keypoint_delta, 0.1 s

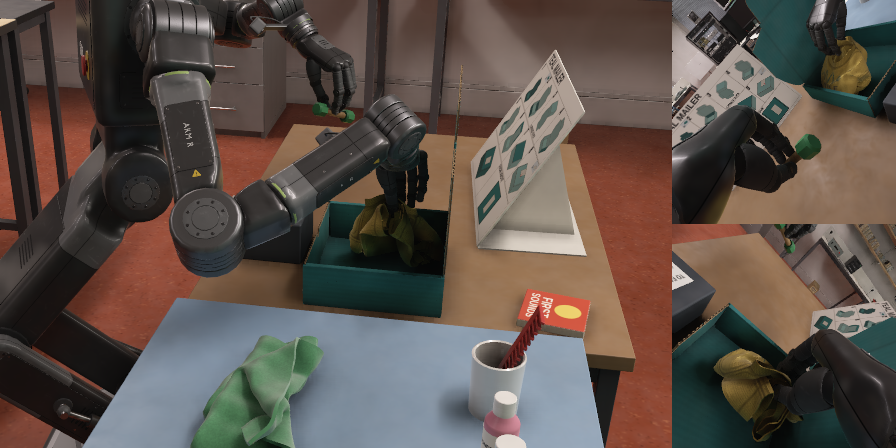R 110 580 1303, 12 99 13, 10 -14 99, 0, tips 16 39 124, 22 54 126, 4 53 125, -12 48 122, -27 50 110. L 6 511 1603, 15 98 -10, -81 17 56, 4, tips 15 -36 124, 21 -56 126, 5 -55 125, -13 -50 121, -28 -53 110. Base. Camera 1468, 1 43 90, 100 -3 0

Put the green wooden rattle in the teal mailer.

R497511486502500505502499505t500510496i499493498m500498499r500500500l500500500 L500500500504499497496501502t502487496i499511496m500501500r500500500l500500500 B500500500
